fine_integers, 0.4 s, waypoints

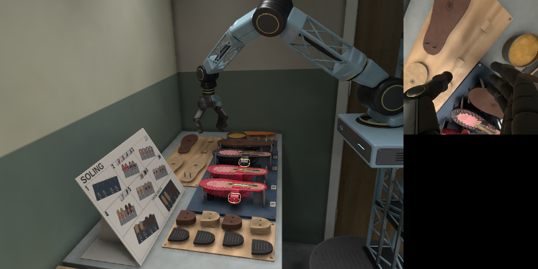R 726 -302 124, 0 -6 -100, -89 -45 2, 83, tips 0 -54 176, 30 52 178, 0 52 178, -30 52 178. Camera 593 1146 604, 12 -94 -33, -99 -10 -6
72598,-30246,12446,26334,-16273,498,8269,0,-5377,17578,3035,5165,17826,0,5223,17807,-3034,5247,17799

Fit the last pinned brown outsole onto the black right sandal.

86601,-35164,5845,21840,-22514,-17,8271,0,-5358,17582,3034,5135,17830,0,5258,17810,-3034,5298,17781
